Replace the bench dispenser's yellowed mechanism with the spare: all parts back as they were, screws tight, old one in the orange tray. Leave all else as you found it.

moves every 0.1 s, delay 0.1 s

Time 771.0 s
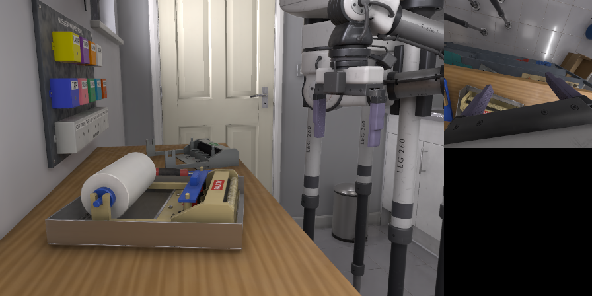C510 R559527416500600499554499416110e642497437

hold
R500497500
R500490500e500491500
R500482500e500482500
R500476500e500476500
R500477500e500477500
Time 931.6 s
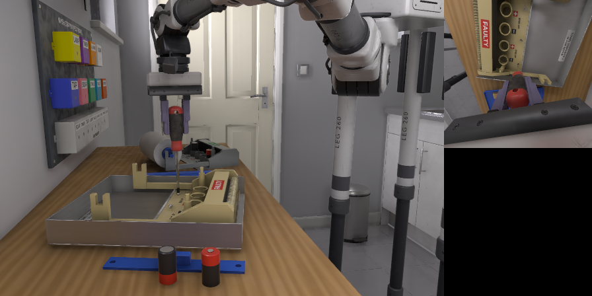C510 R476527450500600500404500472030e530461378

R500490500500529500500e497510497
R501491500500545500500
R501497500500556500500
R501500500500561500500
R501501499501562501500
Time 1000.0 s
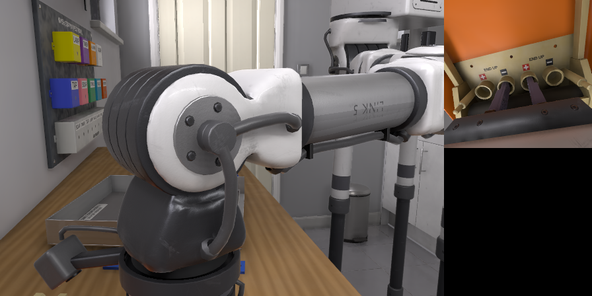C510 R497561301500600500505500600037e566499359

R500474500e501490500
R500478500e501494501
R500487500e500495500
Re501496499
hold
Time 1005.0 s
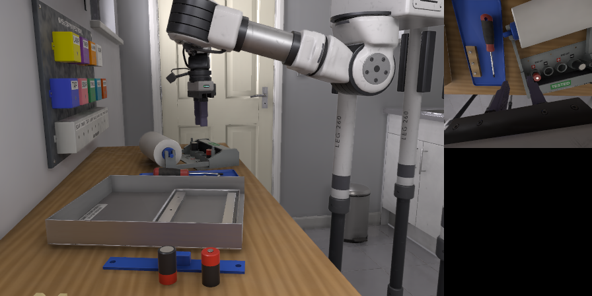C510 R485533534501600499461501592037e488471448

R498507556501497501500
R498515552501497500500
R498528540501498500500
R499535526
R499527511501499501500
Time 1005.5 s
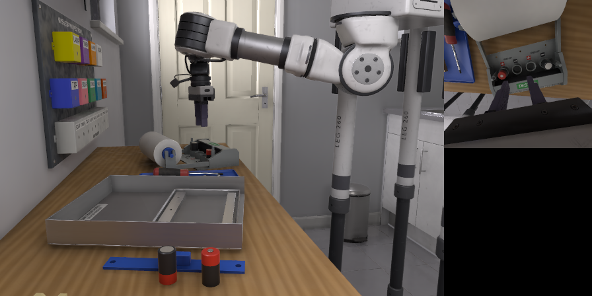C510 R484540559501600499457501590037e489478471

R499511503
hold
R500499500500500500500
hold
R500500500
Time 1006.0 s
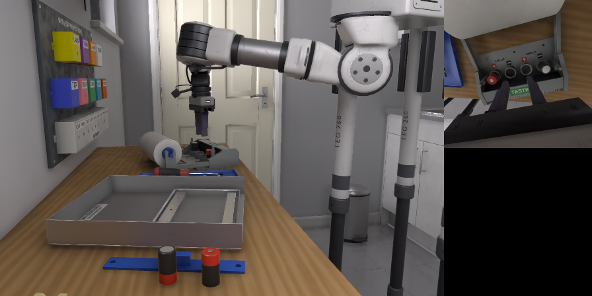C510 R484545561500600500456500590037e489479471

R500502499
R500513500
R500522500
R500519500
hold
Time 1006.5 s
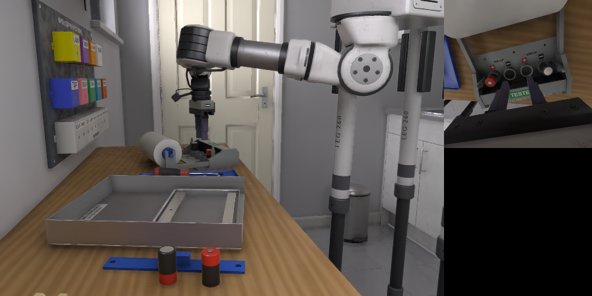C510 R484551561500600500456500590037e489482472

hold
hold
R499508500
R499517500
R500522500
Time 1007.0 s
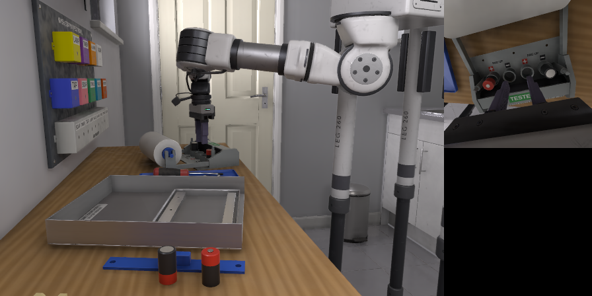C510 R484553561500600500456500590037e489484472

R500521500
R501518500
R500515500
R500514500
R500513500
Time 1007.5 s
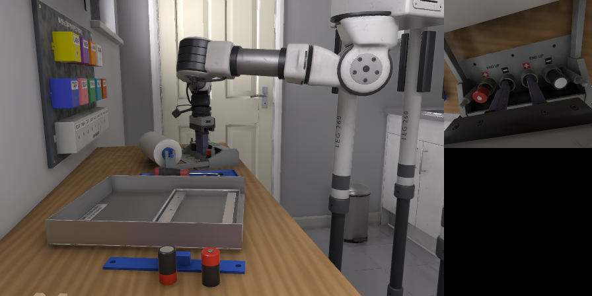C510 R484563561500600500456500590037e488488473

hold
R500502500
hold
R500500500
R500500500500500500463
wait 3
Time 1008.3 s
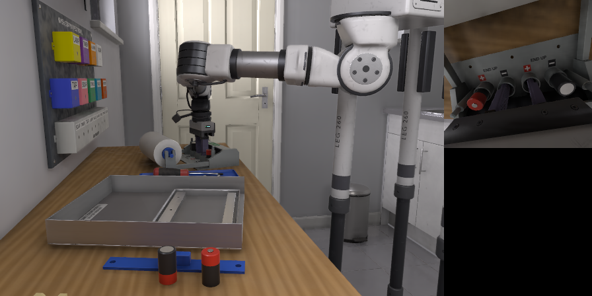C510 R484566561500600500456500590037e488489473

hold
hold
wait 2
R500492500
R500484500
R500476501
